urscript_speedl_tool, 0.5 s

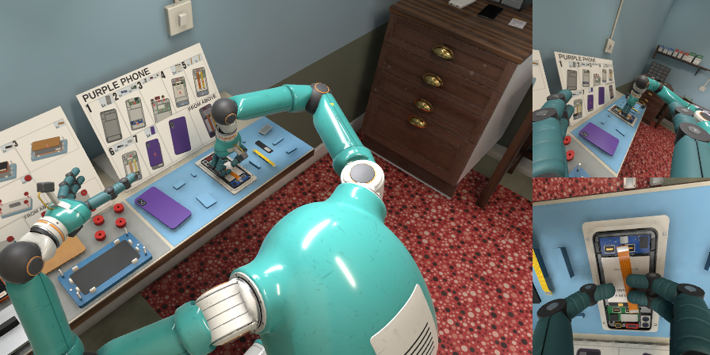R -71 949 953, 4 100 9, -71 9 -70, 13, tips 0 -16 129, 12 14 130, -12 14 131. L -315 677 640, 34 7 94, 90 -31 -30, 126, tips 0 75 145, 12 -74 147, -12 -74 147. Base. Camera 967, 3 72 70, 100 -4 0

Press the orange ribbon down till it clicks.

speedl(in_tool([-0.001, -0.007, 0.001, 0.03, 0.03, 0.00]), a=5) # right
rq_move(229) # right
set_thumb([0.000, 0.000, 0.000]) # right
set_index([0.000, 0.000, 0.000]) # right
set_middle([0.000, 0.000, 0.000]) # right
speedl(in_tool([0.000, 0.000, 0.000, 0.00, 0.00, 0.00]), a=5) # left
rq_move(0) # left
set_thumb([0.000, 0.000, 0.000]) # left
set_index([0.000, 0.000, 0.000]) # left
set_middle([0.000, 0.000, 0.000]) # left
set_base([0.000, 0.000, 0.000])
